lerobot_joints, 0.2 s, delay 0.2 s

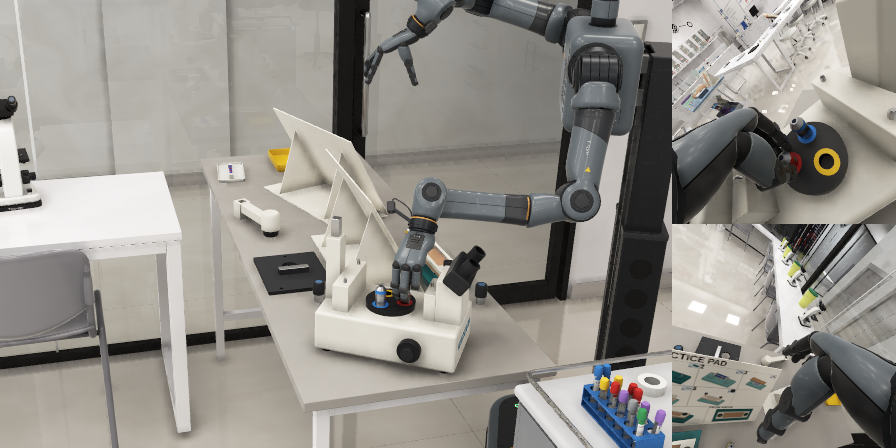R joints 97 38 -66 87 -113 87 -111, 564 69 492, 0 0 -100, 100 0 0, 96, tips 17 -13 122, 29 106 123, 6 107 125, -18 107 121. L joints -2 24 9 91 -10 -81 73, 455 556 139, 1 -1 -100, -18 -98 1, 19, tips 17 -28 124, 25 -63 125, 6 -64 124, -13 -40 66. Torso joints 845. Base. Camera 279 2343 1059, 17 -90 -39, -98 -19 2
{"right_j1.pos": 96.7, "right_j2.pos": 38.2, "right_j3.pos": -66.4, "right_j4.pos": 87.3, "right_j5.pos": -112.8, "right_j6.pos": 86.8, "right_j7.pos": -111.3, "right_grip.pos": 100, "right_thumb_x.pos": 16.8, "right_thumb_y.pos": -12.8, "right_thumb_z.pos": 121.9, "right_index_x.pos": 29.1, "right_index_y.pos": 106.0, "right_index_z.pos": 123.5, "right_middle_x.pos": 5.6, "right_middle_y.pos": 107.0, "right_middle_z.pos": 124.6, "right_ring_x.pos": -18.0, "right_ring_y.pos": 106.8, "right_ring_z.pos": 121.1, "left_j1.pos": -1.6, "left_j2.pos": 24.1, "left_j3.pos": 9.4, "left_j4.pos": 91.4, "left_j5.pos": -10.3, "left_j6.pos": -81.4, "left_j7.pos": 72.8, "left_grip.pos": 19, "left_thumb_x.pos": 17.2, "left_thumb_y.pos": -28.3, "left_thumb_z.pos": 123.5, "left_index_x.pos": 24.9, "left_index_y.pos": -62.7, "left_index_z.pos": 124.8, "left_middle_x.pos": 5.6, "left_middle_y.pos": -64.0, "left_middle_z.pos": 124.4, "left_ring_x.pos": -13.1, "left_ring_y.pos": -39.9, "left_ring_z.pos": 66.3, "t1.pos": 845.4, "forward.pos": 0.0, "left.pos": 0.0, "turn_left.pos": 0.0}

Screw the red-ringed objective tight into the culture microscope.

{"right_j1.pos": 96.8, "right_j2.pos": 38.2, "right_j3.pos": -66.4, "right_j4.pos": 87.2, "right_j5.pos": -112.8, "right_j6.pos": 86.9, "right_j7.pos": -111.3, "right_grip.pos": 100, "right_thumb_x.pos": 16.8, "right_thumb_y.pos": -12.7, "right_thumb_z.pos": 121.9, "right_index_x.pos": 29.1, "right_index_y.pos": 105.9, "right_index_z.pos": 123.5, "right_middle_x.pos": 5.6, "right_middle_y.pos": 107.0, "right_middle_z.pos": 124.6, "right_ring_x.pos": -18.0, "right_ring_y.pos": 106.8, "right_ring_z.pos": 121.1, "left_j1.pos": -15.1, "left_j2.pos": 38.6, "left_j3.pos": 9.5, "left_j4.pos": 99.1, "left_j5.pos": 23.4, "left_j6.pos": -55.7, "left_j7.pos": 30.6, "left_grip.pos": 1, "left_thumb_x.pos": 18.3, "left_thumb_y.pos": -41.1, "left_thumb_z.pos": 120.2, "left_index_x.pos": 23.9, "left_index_y.pos": -55.4, "left_index_z.pos": 122.8, "left_middle_x.pos": 5.6, "left_middle_y.pos": -57.2, "left_middle_z.pos": 122.2, "left_ring_x.pos": -13.1, "left_ring_y.pos": -39.9, "left_ring_z.pos": 63.3, "t1.pos": 844.9, "forward.pos": 0.0, "left.pos": 0.0, "turn_left.pos": 0.0}
